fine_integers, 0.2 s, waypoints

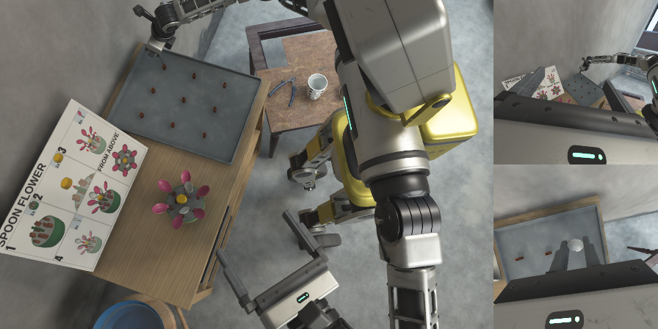R 573 -458 116, 40 -19 -89, -42 -91 0, 27. L 332 233 578, 43 -89 -16, -90 -40 -19, 110. Base. Camera 356 283 1113, -4 -29 -96, -99 12 0
57323,-45788,11589,28934,-6452,6813,2732,33228,23346,57819,16105,-12453,15408,11000,0,0,0

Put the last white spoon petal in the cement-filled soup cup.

57241,-43160,13990,28943,-6450,6798,0,33221,23352,57822,16107,-12452,15410,11000,0,0,1
